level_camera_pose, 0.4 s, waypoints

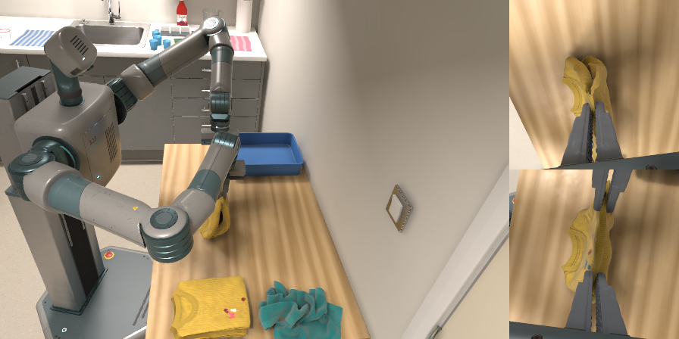R -41 842 950, -4 97 26, 99 0 13, 6. L -58 843 1066, 3 97 -25, 99 0 13, 6. Base. Camera 1798, 5 61 79, 100 -8 0
R490711487496597526599500513006 L486711517503597475599500513006 B500500500

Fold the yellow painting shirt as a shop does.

R502721489497597526599500513005 L498721518503597475599500513005
